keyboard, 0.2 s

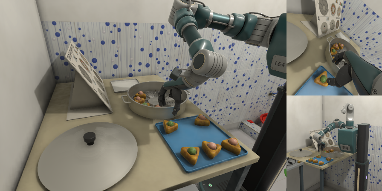R 103 301 511, -8 100 0, -52 -4 85, 55, tips 15 12 125, 24 81 126, 7 82 125, -10 40 66, -21 39 59. Base. Camera 1194, 1 45 89, 100 -3 0

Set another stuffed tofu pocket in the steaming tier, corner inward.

> d5 f16 s13 q2
